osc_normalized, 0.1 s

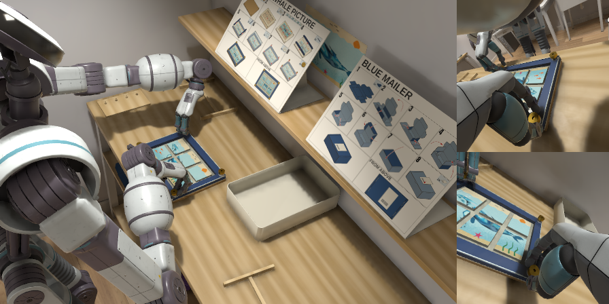R 450 99 52, 0 0 -100, 100 -10 0, 16, tips 18 41 152, 35 75 154, 8 80 154. L 650 393 54, 0 -1 -100, 74 67 -1, 17, tips 25 -40 153, 34 -80 155, 8 -75 154. Base. Camera -25 -972 1342, 40 61 -68, 86 -51 5

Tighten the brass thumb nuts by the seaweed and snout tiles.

[0.000, 0.000, 0.000, 0.000, 0.000, 0.000, 0.67, 0.006, -0.018, 0.000, 0.004, 0.017, 0.001, 0.000, 0.014, 0.000, 0.000, 0.000, 0.000, 0.000, 0.000, 0.000, 0.64, 0.001, 0.018, -0.005, 0.000, -0.014, 0.000, 0.000, -0.021, 0.000, 0.000, 0.000, 0.000]
